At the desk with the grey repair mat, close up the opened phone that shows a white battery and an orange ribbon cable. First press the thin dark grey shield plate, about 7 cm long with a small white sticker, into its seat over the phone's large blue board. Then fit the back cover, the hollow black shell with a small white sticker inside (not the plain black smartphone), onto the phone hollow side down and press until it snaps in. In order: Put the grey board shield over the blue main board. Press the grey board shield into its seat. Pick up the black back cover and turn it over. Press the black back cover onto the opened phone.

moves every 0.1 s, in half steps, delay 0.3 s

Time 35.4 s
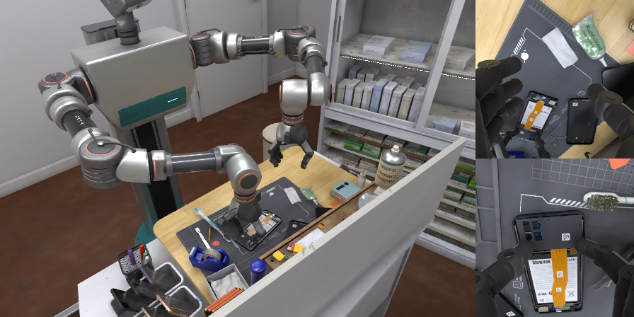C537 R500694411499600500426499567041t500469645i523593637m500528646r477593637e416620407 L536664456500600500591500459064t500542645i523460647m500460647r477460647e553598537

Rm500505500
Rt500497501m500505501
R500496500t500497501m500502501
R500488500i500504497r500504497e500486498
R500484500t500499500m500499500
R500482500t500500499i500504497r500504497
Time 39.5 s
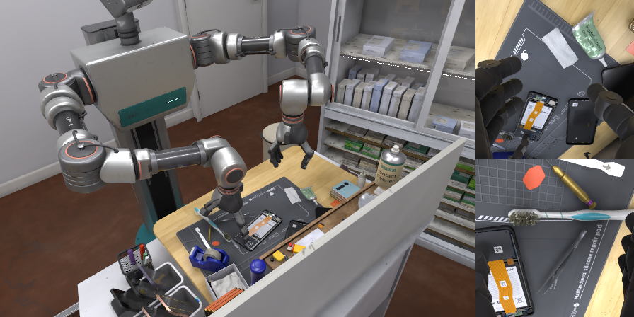C537 R485689420489599510427485566126t500425645i523574647m500574647r477575646e408616401 L536664456500600500591500459064t500542645i523460647m500460647r477460647e553599537

R500482500
hold
hold
hold
Re504478502
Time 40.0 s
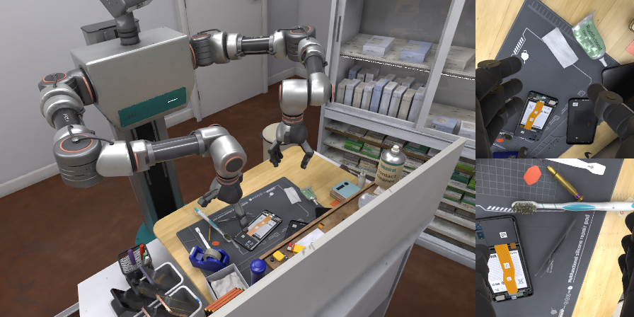C537 R485682420488599511427484566126t500424645i523574647m500574647r477575646e407613400 L536664456500600500591500459064t500542645i523460647m500460647r477460647e553599537

Re510446505 Le500494502
R502500500e517426511
Re519426516
Re522426522
Re527426530
R500496498500498496500t500505500i500495500m500494500r500494500e514444521 L500500496
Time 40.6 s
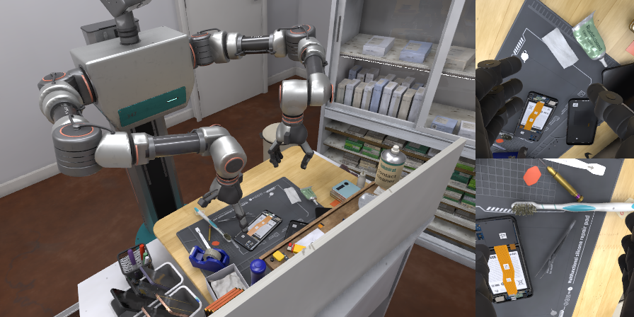C537 R485682421488599511427484566126t500424645i523574647m500574647r477575646e411599402 L536664456500600500591500459064t500542645i523460647m500460647r477460647e552598537

R498494498499494490500t500511500i500489500m500489500r500489500e488476497 L497504486
R496490496500490480500t500512500i500488500m500489500r500488500 L493510470500498500500
R494486495501484470500t500510500i500489500m500490500r500489500 L490516453
R492482497501478460500t500508500i500489500m500490500r500489500 L487522441500498500500
R492478497498474454500t500507500i500489500m500489500r500489500 L486522437
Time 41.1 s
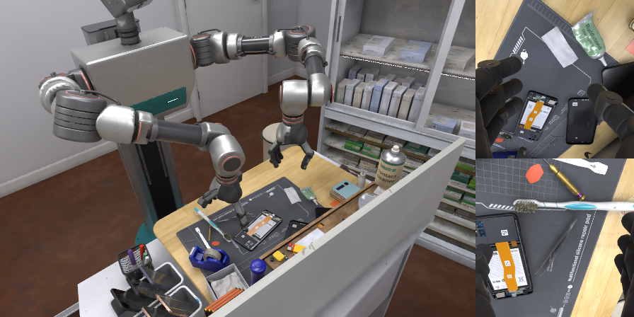C537 R485681420493599510424488564117t500431645i523566647m500566647r477566647e410587404 L536664454500600500591500459064t500542645i523460647m500460647r477460647e552598534

R494478497500474454500t500506500i500489500m500490500r500489500e415494465 L486522437500496500500
R494480497500474454500t500507500i500489500m500490500r500489500 L486524437
R494480497500474454500t500507500i500489500m500489500r500489500 L486524435498496498500
R492480497500476454500t500508500i500496500m500491500r500496500 L486522435
R492482497500476454500t500509500i500495500m500496500r500495500 L486522435
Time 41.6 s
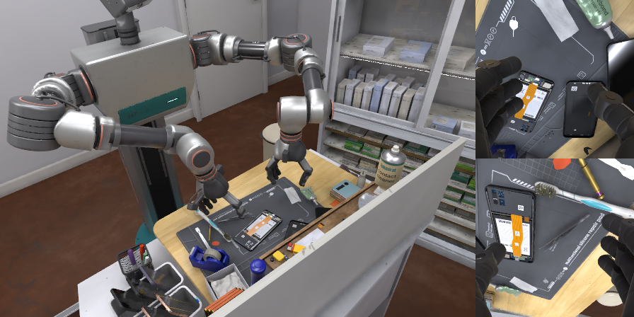C537 R484676419529595511414521546091t500442646i523550647m500551647r477550647e388585395 L532670438499600501592501461064t500542645i523460647m500460647r477460647e545603517

R492482497500474454500t500510500m500497500 L486522435500498500500
R494482495500474452500t500499500i500499500m500499500r500499500 L491526443500496500500
R493482493500474452500t500502499i500497499m500496499r500497499 L502528454
R494482495500474454500t500502499i500499500m500499500r500499500 L513532465
R498484496500474454500t500504499 L524536478
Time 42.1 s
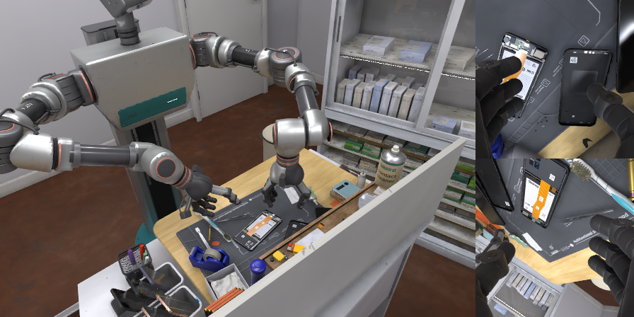C537 R483670419562575521422557525071t500453646i523541647m500542647r477541647e366597389 L529677420499600501593501463064t500542645i523460647m500460647r477460647e533608501

R500484496500476454500t500504500i500501500e490492501 L531536485
R497482492500476452500t500501500i500499500m500499500e498502500 L531536489
R497480492500474452500t500504500i500498500m500497500r500498500e498524498 L525532492
R496482496500474454500t500501500i500501500m500500499r500500499e498550498 L519528492
R496484496500474456500t500504500i500499500m500499500r500499500e498566498 L513520493
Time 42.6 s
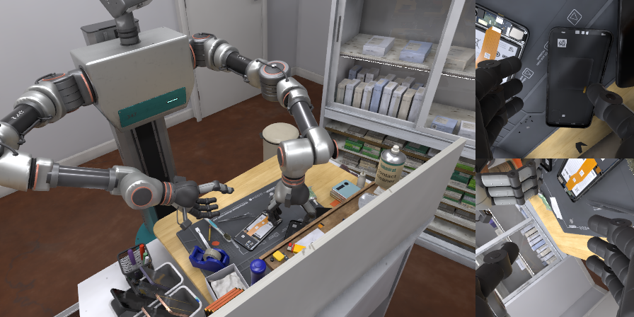C537 R482664418582543538450586509067t500455645i523540647m500541647r477540647e358600388 L534686413499600501593501464064t500542645i523460647m500460647r477460647e526615494

R498484496500474456500t500501500i500501500m500501500r500501500e500570502 L510512497
R498486496501478462500t500501500m500501500e506566503 L506506499
R500490498502484472500e510548503
R500496498502492482500
hold
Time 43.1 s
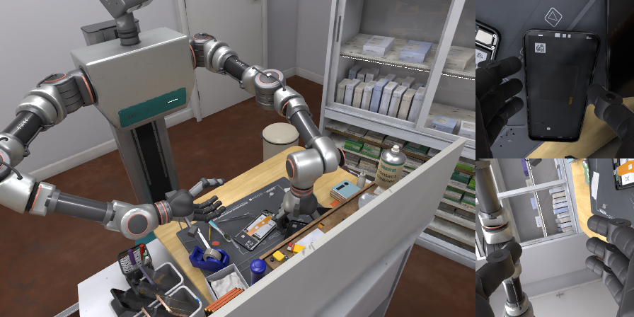C537 R481658417581509558489599500064t500458645i523539647m500539647r477540647e358615388 L538691411500600500593501464064t500542645i523460647m500460647r477460647e522619492

R502498500
L500500500
hold
hold
L500502500
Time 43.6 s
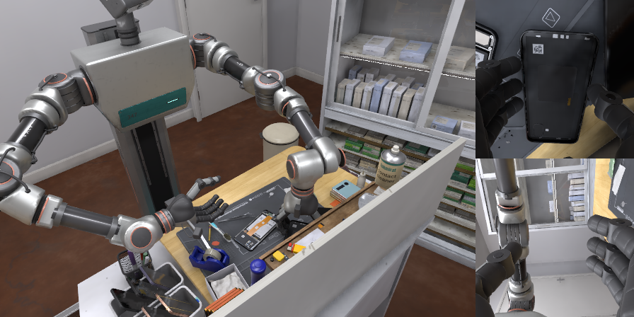C537 R481657417578500562500600500065t500458645i523540647m500540647r477540647e359618388 L538691411500600500593500464064t500542645i523460647m500460647r477460647e523619492

L500504500500498500500
L500508500
L500510500
L500510500
L500510500
L500510500
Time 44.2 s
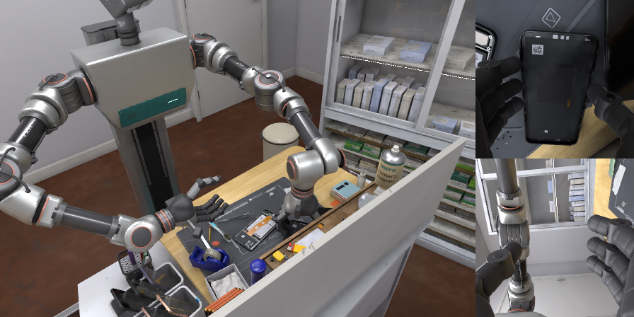C537 R481657417578500562500600500065t500458645i523540647m500540647r477540647e359618388 L538693411500600500594500465064t500542645i523460647m500460647r477460647e522620491

L500510500
L500510500
L500500500
hold
hold
